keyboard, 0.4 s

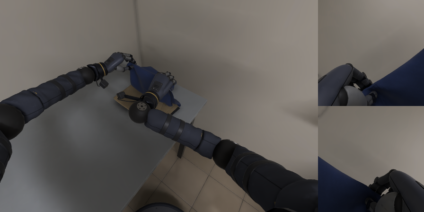R 23 432 492, 33 66 68, 34 -75 57, 1, tips 17 48 119, 23 64 126, 4 63 126, -13 57 122, -27 59 110. L -132 432 614, 58 65 48, -46 75 -46, 0, tips 18 -49 120, 18 -64 126, 4 -60 125, -12 -56 121, -28 -58 109. Base. Head -5 50. Camera 1410, 0 77 64, 100 0 0

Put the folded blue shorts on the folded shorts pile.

R> a17 f23 s21 k1 x1 L> a17 f24 s21 k1 j1
